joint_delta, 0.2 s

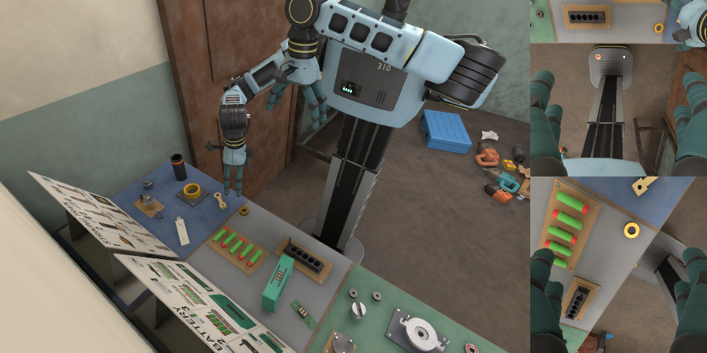R joints 41 42 -42 105 -122 107 14, 465 -221 1077, 0 0 -100, -88 -48 0, 112, tips 19 -66 131, 19 66 131, -19 66 131, -19 -66 131. L joints 113 1 -82 76 -69 103 -11, 407 -68 1343, 0 0 -100, 0 -100 0, 112, tips 19 66 131, 19 -66 131, -19 -66 131, -19 66 131. Torso joints 887. Base. Camera 918 214 1675, -59 -42 -69, -60 80 2

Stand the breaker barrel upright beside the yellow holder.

R497503501506501500503500t500500500i500500500m500500500r500500500 L501501501505501500505500 B546472442
